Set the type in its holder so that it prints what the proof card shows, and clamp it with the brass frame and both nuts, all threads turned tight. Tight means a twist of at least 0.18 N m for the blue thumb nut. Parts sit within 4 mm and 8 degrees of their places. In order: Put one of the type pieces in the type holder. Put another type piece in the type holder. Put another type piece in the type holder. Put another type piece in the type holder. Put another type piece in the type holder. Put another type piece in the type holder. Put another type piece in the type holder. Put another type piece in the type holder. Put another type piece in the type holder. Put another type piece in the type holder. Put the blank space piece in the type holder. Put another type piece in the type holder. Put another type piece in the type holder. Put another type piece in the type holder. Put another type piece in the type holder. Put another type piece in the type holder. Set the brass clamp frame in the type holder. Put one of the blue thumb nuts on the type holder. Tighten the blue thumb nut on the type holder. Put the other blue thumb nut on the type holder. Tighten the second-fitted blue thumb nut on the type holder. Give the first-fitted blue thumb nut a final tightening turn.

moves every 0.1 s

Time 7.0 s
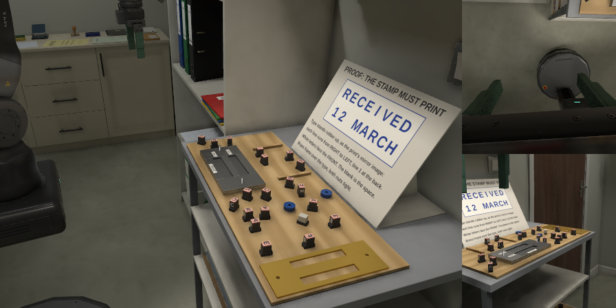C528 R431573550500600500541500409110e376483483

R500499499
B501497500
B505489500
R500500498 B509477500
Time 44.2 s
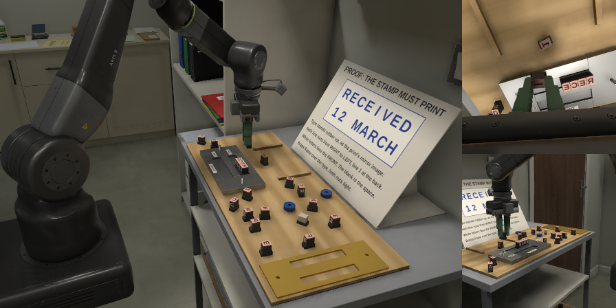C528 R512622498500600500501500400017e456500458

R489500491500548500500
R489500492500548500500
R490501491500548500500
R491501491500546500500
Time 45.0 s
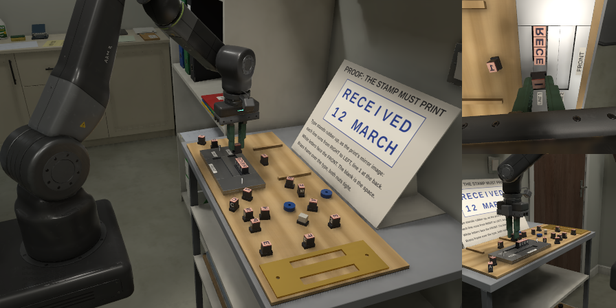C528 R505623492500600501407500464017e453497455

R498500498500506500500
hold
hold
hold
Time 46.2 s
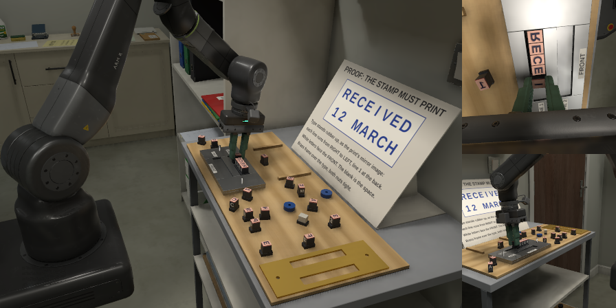C528 R505630491487599496406487469017e460503460

R501501499502500496500
R500501499503500493500
R499502498503500491500
R499503497503500492500
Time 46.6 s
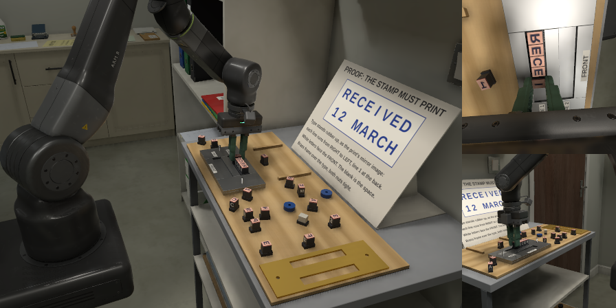C528 R505631491496600499405496469017e458502459

R499502498
R500500499500500498500
R500500499
hold
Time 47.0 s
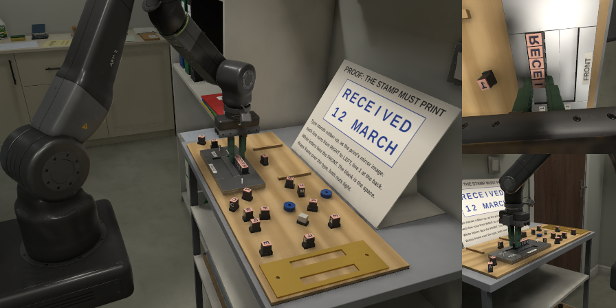C528 R505632491500600500405500469017e457501459

R500500499501500500513
hold
hold
hold
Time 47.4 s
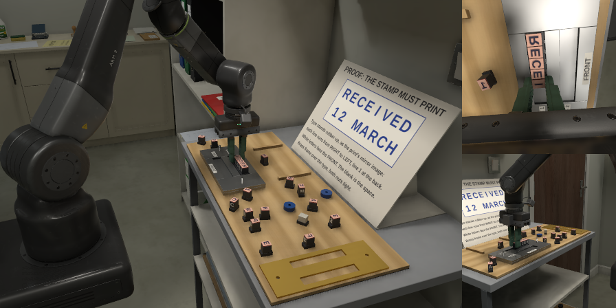C528 R505632491500600501405500469017e457501459

hold
hold
R499498499
R499491499
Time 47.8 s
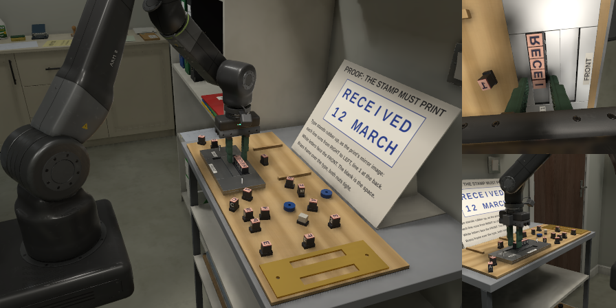C528 R505632491500600501405500469030e457501459

R499485499
R500483497500497500500
R503485494500493500500
R509490488500485500500
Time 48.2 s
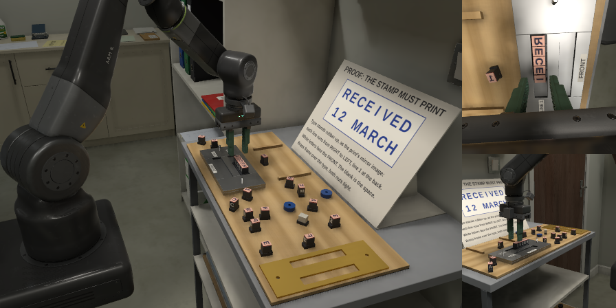C528 R506625489500600501407500462030e455498455

R515496481500475500500
R522499473500463500500
R527500467500454500500
R529499464500449499500
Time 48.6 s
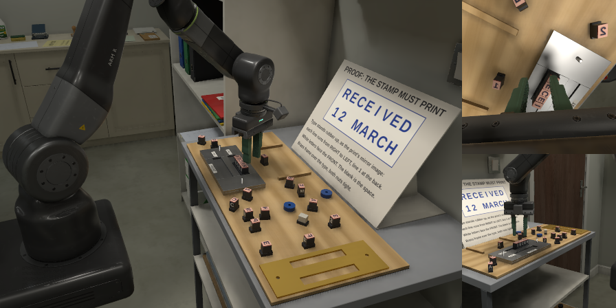C528 R516625478499600501443500418030e459498450

R529499463500448499500
R528500463500449499500
R528500463499449500500
R529500463499449500500
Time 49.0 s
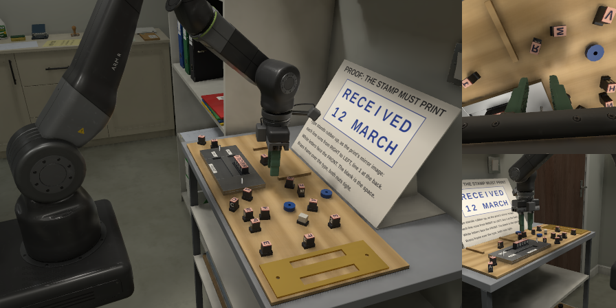C528 R529625462499600500514500401030e467499444

R529500464500449499500
R529500464500449499500
R528501464500449499500
R526502467499452500500
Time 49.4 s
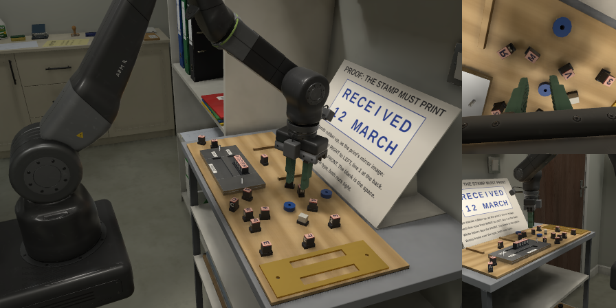C528 R541626447500600501577501437030e475502437

R523503471499458499500
R517503479500469499500
R511501486500480500500
R504500493500490500500
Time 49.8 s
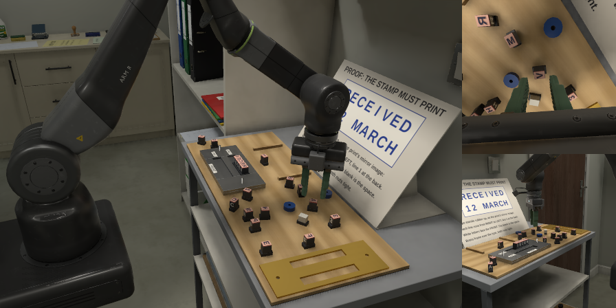C528 R548627439499600501596501473030e480505433

hold
hold
hold
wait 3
R499499501
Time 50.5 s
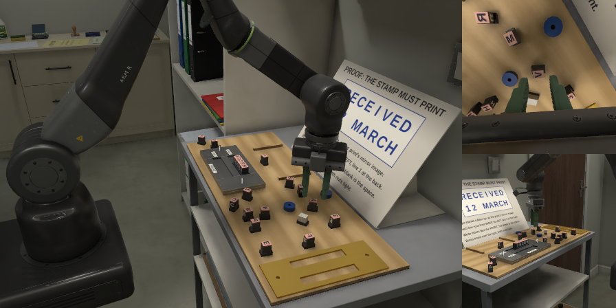C528 R548627439500600501596500473030e481505432

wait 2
R499500500
hold
R499505500
R499513500
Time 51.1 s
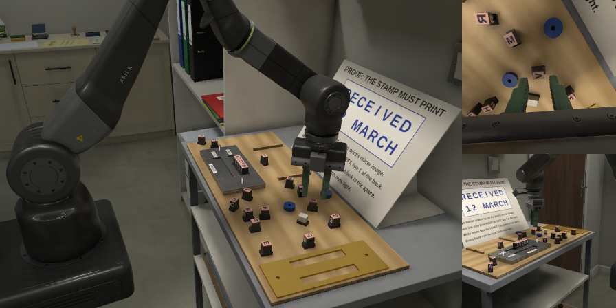C528 R548628439500600501596500473030e481505433

R499517500499500500500
R499515500
R499510500
hold
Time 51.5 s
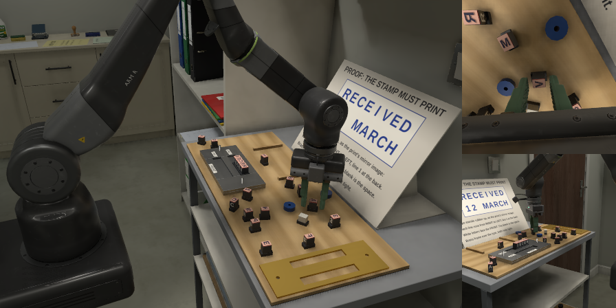C528 R548634439500600500596500473030e484508434

hold
hold
R499500500500500499482
hold
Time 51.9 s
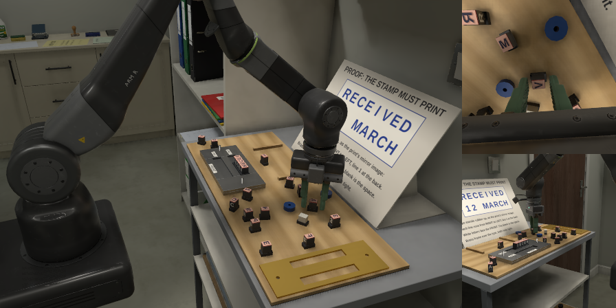C528 R548635439500600500596500473030e484509434

hold
hold
hold
hold
R499495500
